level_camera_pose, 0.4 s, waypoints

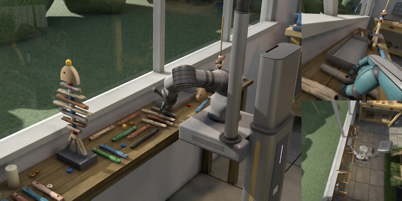R 69 926 1889, -42 85 32, 64 3 77, 19, tips 13 17 104, 13 62 105, 5 36 62. Base. Camera 957, 0 42 91, 100 0 0
R517732722458585532564503577019t500500500i500500500m500500500 B500500500

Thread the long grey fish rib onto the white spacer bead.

R515733722456585531564505577019
